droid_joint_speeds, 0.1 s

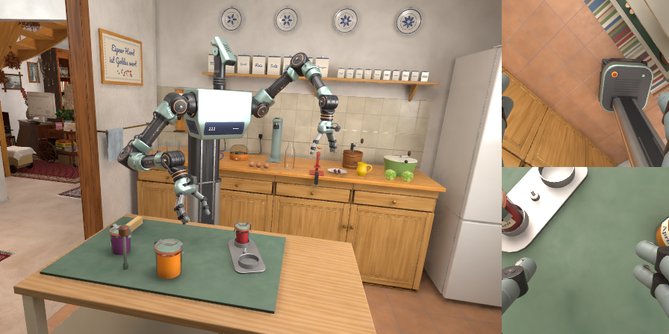R joints -9 40 119 39 -67 93, 495 -317 149, 58 17 -80, 28 -96 0, 88, tips 0 -53 145, 12 52 147, -12 52 147. L joints -24 148 109 -39 50 -77, 458 375 346, 0 0 -100, 0 -100 0, 126, tips 0 75 145, 12 -74 147, -12 -74 147. Torso joints 860. Base. Camera 1479 -770 604, -80 56 -24, 56 83 5

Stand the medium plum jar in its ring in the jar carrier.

[0.05, -0.10, 0.00, -0.07, -0.09, -0.04, 0.30, 0.000, 0.000, 0.000, 0.000, 0.000, 0.000, 0.000, 0.000, 0.000, -0.04, -0.04, -0.06, -0.01, 0.02, -0.04, 0.00, 0.000, 0.000, 0.000, 0.000, 0.000, 0.000, 0.000, 0.000, 0.000, 0.000, -0.099, -0.067, -0.55]
